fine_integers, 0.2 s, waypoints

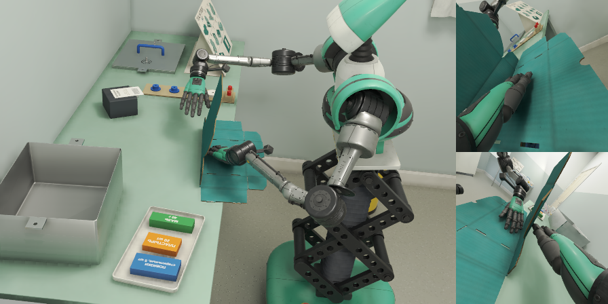R 562 -159 889, 0 27 -96, -1 96 27, 29, tips 55 104 73, 26 144 97, 4 153 102, -17 145 97, -40 123 85. L 431 55 788, 9 -16 -98, -44 88 -18, 31, tips 56 -104 74, 27 -144 96, 5 -155 98, -18 -145 96, -40 -123 85. Base. Camera 387 1567 1814, 3 -85 -53, -99 -7 7
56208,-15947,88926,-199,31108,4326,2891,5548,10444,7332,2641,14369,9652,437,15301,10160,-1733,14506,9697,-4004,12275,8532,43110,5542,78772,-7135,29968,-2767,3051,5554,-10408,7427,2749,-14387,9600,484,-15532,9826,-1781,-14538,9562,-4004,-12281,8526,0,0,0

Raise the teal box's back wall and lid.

52580,-16049,87790,-1273,31266,4350,2953,5818,10349,7333,2666,14361,9655,437,15303,10155,-1727,14496,9710,-4008,12268,8540,42884,5820,78040,-7164,30153,-2194,1535,5554,-10433,7434,2732,-13937,10108,490,-14830,10682,-1782,-14354,9837,-4005,-12249,8519,1,12,1
